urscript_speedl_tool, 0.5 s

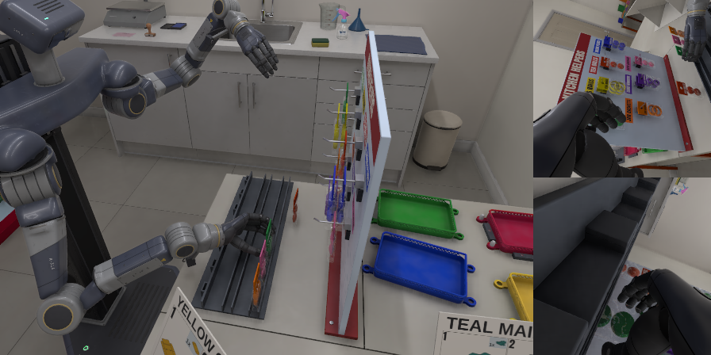R -3 733 677, 91 37 -18, 20 0 98, 56, tips 15 11 125, 21 82 126, 4 81 125, -13 81 121, -28 83 109. L -4 406 1087, 59 80 -11, -12 22 97, 64, tips 15 -7 125, 21 -86 126, 4 -86 125, -12 -86 122, -27 -89 109. Base. Camera 788, 0 60 80, 100 0 0

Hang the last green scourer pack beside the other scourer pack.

speedl(in_tool([-0.054, 0.000, -0.023, 0.00, 0.00, 0.00]), a=5) # right
rq_move(155) # right
set_thumb([0.000, 0.019, 0.001]) # right
set_index([0.000, -0.014, 0.000]) # right
set_middle([0.000, -0.010, 0.000]) # right
set_ring([0.000, -0.009, 0.000]) # right
set_little([0.000, -0.014, 0.000]) # right
speedl(in_tool([0.000, 0.000, 0.000, 0.00, 0.00, 0.00]), a=5) # left
rq_move(87) # left
set_thumb([0.000, 0.000, 0.000]) # left
set_index([0.000, 0.000, 0.000]) # left
set_middle([0.000, 0.000, 0.000]) # left
set_ring([0.000, 0.000, 0.000]) # left
set_little([0.000, 0.000, 0.000]) # left
set_base([0.000, 0.000, 0.000])
